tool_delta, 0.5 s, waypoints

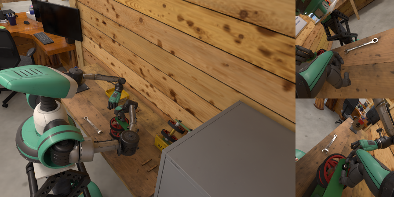R -117 1043 1084, -1 100 -1, -65 0 76, 15, tips 17 26 106, 17 68 108, 7 44 71, -10 41 63, -22 40 57. L -188 1096 1262, -1 100 1, 43 0 90, 17, tips 17 -24 107, 17 -70 108, 7 -43 74, -10 -40 66, -21 -39 60. Base. Camera 1218, 5 62 79, 100 -7 0

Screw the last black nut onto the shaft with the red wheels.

R503504500500500395492t500504500i500495500m500500503r500500503l501499503 L500500500t500500500i500500500m500499499r500499499l500500499 B500500500
